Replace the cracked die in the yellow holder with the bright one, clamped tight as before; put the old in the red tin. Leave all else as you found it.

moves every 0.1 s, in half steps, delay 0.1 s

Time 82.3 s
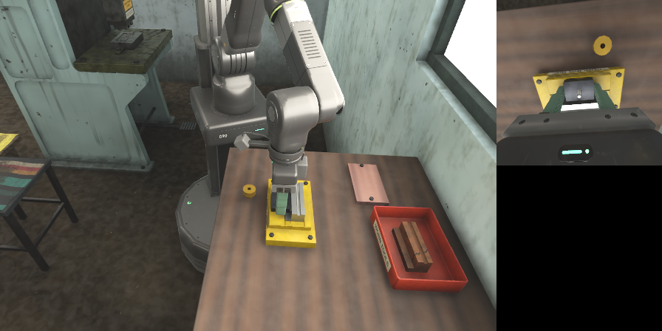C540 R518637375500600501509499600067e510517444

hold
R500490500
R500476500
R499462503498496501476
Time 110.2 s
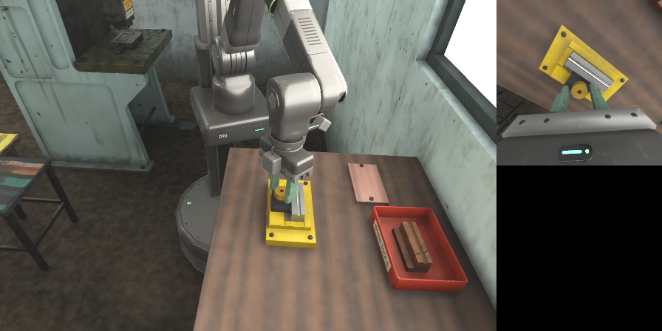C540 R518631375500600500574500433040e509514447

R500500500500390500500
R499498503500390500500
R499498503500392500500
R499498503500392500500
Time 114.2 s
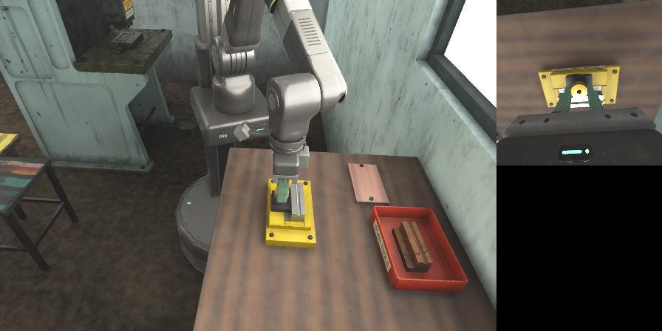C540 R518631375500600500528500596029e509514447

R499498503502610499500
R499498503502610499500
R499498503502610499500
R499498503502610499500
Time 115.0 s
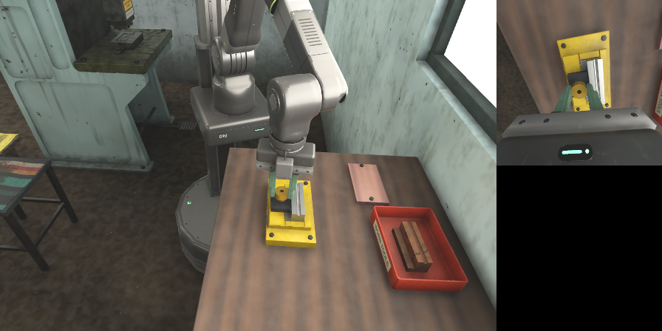C540 R518631375500600500593500463029e509514447

R499498503499610498500
R499498503499610498500
R499498503499610498500
R499498503499610498500
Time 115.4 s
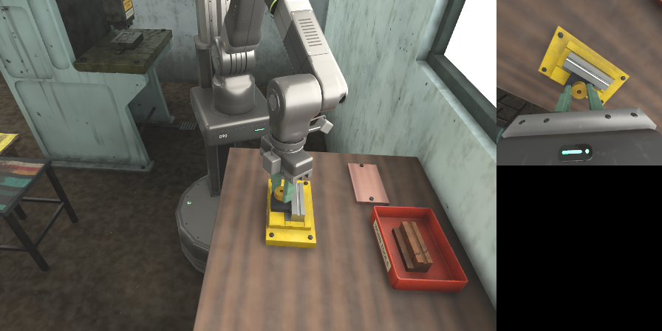C540 R518631375500600500535500407029e509515447

R499498503499610498500
R499498503500610500500
R499498503500608500500
R499498503500592500500
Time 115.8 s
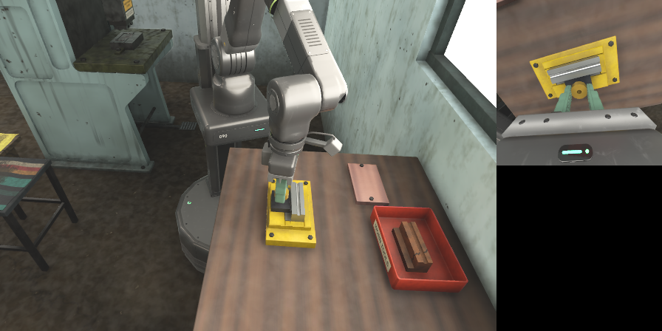C540 R518631375500600500455500411029e509515447

R499498503500570500500
R499498503500540500500
hold
hold
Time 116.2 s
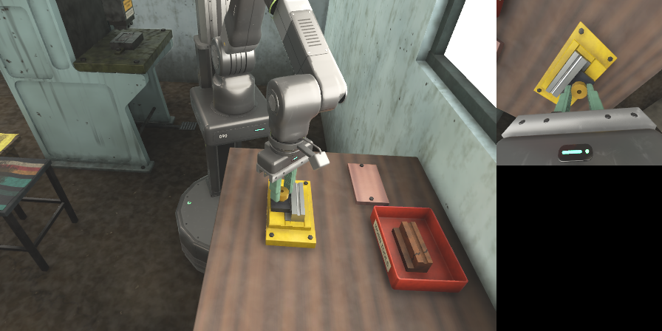C540 R518631375500600500421500438029e509515447

hold
R499498503500500500511
hold
hold
hold
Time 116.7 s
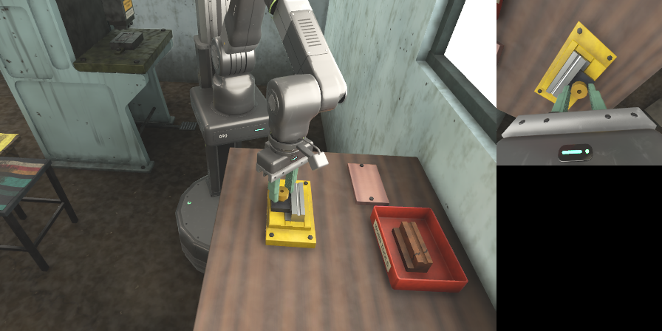C540 R518631375500600501421500438040e509515447

R500498500500484500500
R500498500500458500500
R501500502500430500500
R501500502499406498500
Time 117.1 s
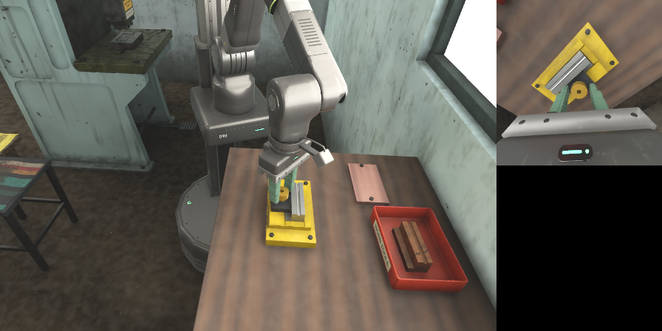C540 R518631375500600501443500418040e509515447

R499498503499394498500
R498498501498392501500
R498498501498390501500
R501498502500390500500
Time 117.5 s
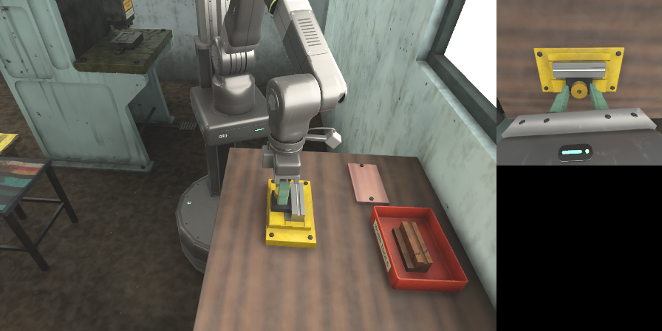C540 R518631375500600500510500401040e509514447

R501498502500390500500
R501500502500390500500
R499500503500390500500
R498498501500390500500
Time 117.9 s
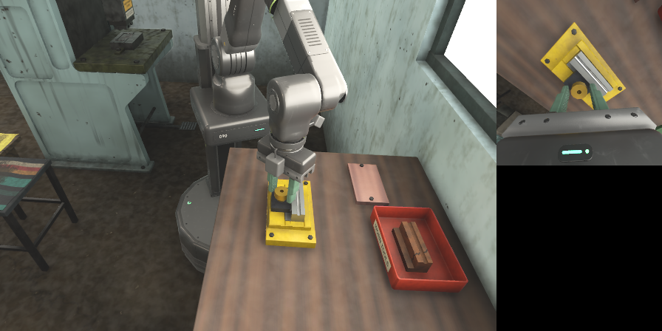C540 R518631375500600500581500441040e509515447

R498498501500390500500
R499498503500390500500
R501498502500390500500
R501498502500390500500
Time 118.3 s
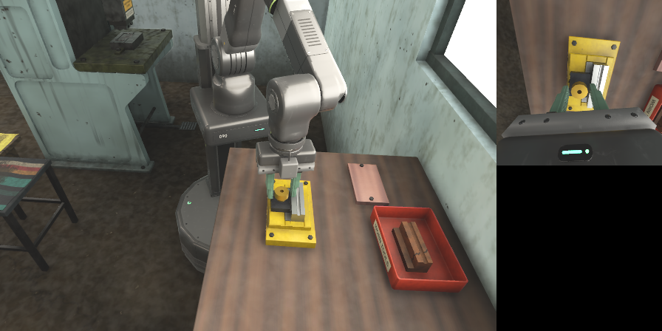C540 R518631375500600500595500530040e509514447

R499500503500390500500
R499500503500390500500
R498498501500390500500
R500498500500390500500
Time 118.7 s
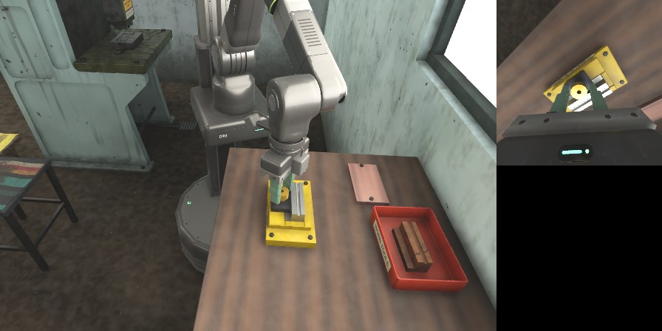C540 R518631375500600500551500586040e509515447

R501498502500392500500
R499498503499390498500
R499498503499390498500
R499498503498390501500
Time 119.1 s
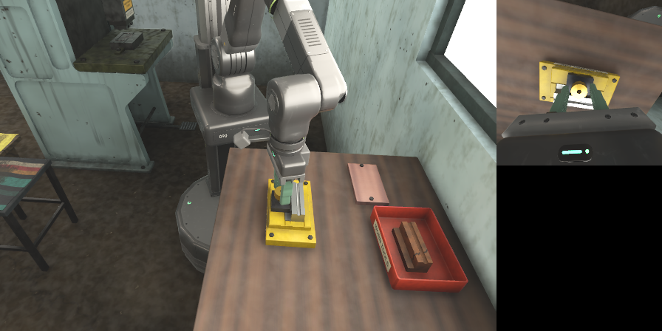C540 R518631375501600501461500592040e509515447

R501498502498390501500
R500498500500390500500
R498500501500400500500
R499500503500418500500
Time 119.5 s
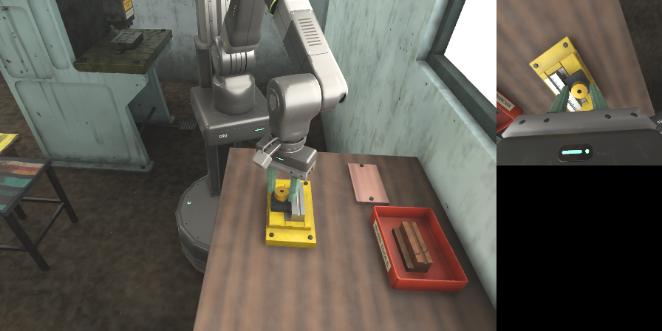C540 R518631375500600500410500544040e509515447

R499498503500446500500
R501498502500476500500
hold
hold
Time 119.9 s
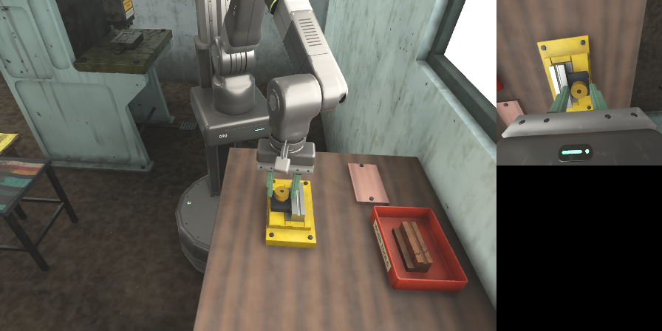C540 R518631375500600500401500511040e509515447

R498498501499500498460
hold
hold
hold
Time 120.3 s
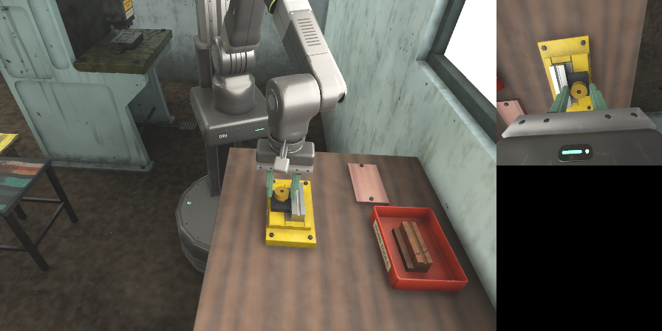C540 R518631375501600500401501511036e509514447

hold
hold
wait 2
R499500503500528500500
R499500503500558500500
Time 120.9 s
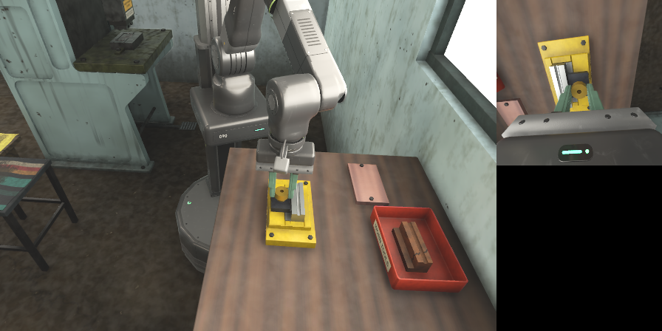C540 R518631375501600500401501514029e509514447

R499500503501582502500
R499500503501600502500
R499500503501608502500
R499500503501608502500
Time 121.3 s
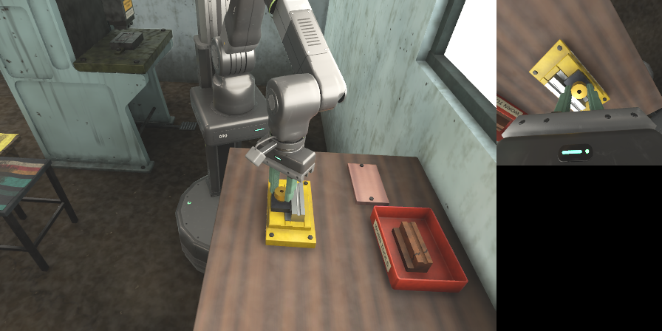C540 R518631375501600500431500572029e509514447

R499500503500608500500
R499500503500608500500
R499500503502608499500
R499500503502608499500
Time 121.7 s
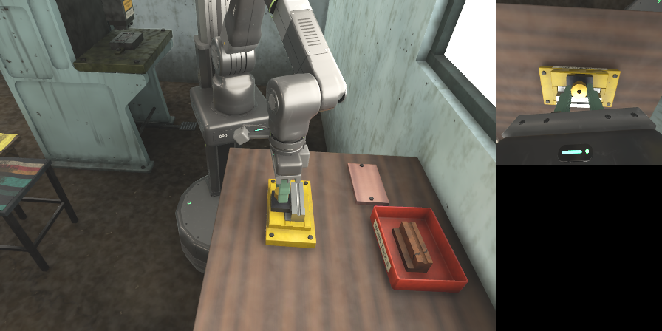C540 R518631375500600500515500599029e509514447

R499500503502610499500
R499500503502610499500
R499500503502608499500
R499500503502608499500
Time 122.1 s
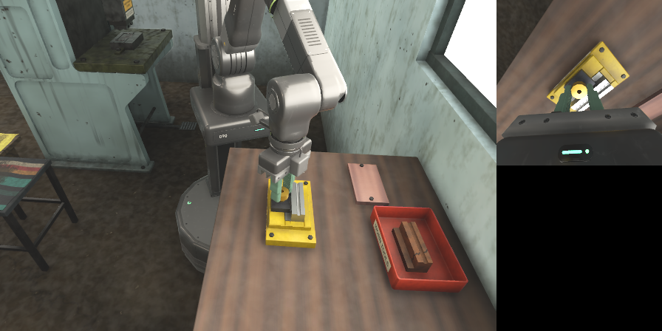C540 R518631375500600500577500564029e509514447

R499500503502608499500
R499500503502608499500
R499500503502610499500
R499500503501610497500
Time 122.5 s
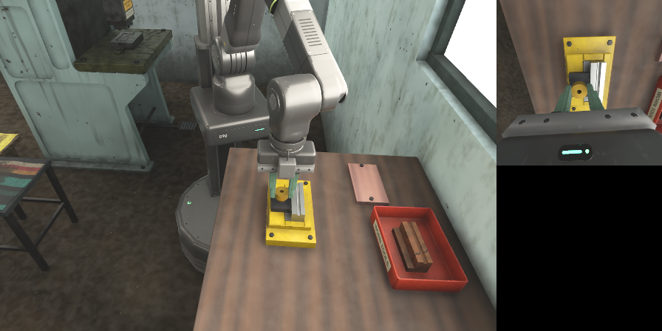C540 R518631375500600500599500487029e509514447

R499500503499608498500
R499500503499608498500
R499500503499608498500
R499500503499610498500
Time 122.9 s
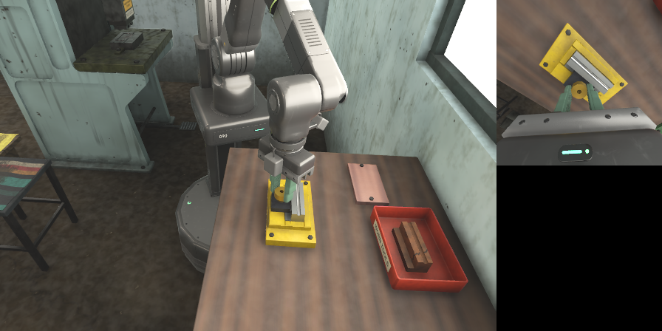C540 R518631375500600500550500413029e509515447

R499500503499610498500
R499500503500608500500
R499500503500608500500
R499500503500606500500
